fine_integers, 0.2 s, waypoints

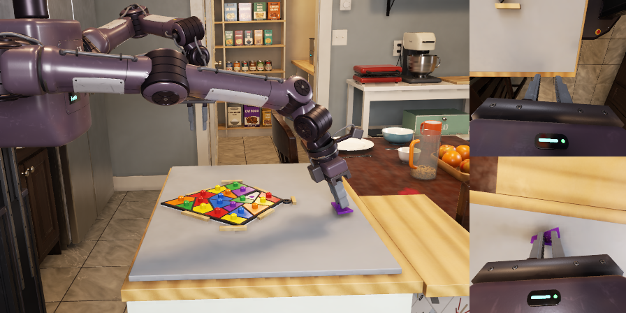R 753 -69 41, 36 7 -93, 22 -98 1, 13. L 396 289 152, 0 0 -100, -100 8 0, 27. Base. Camera 497 -1047 443, 1 96 -28, 100 -1 -2
75322,-6929,4075,-30345,-3358,-5846,1262,39603,28902,15223,21282,-23076,-27,2710,0,0,0

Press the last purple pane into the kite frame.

74038,-6477,6375,-30458,-2685,-5752,0,39570,28862,15260,21287,-23082,-35,2710,-13,-11,0
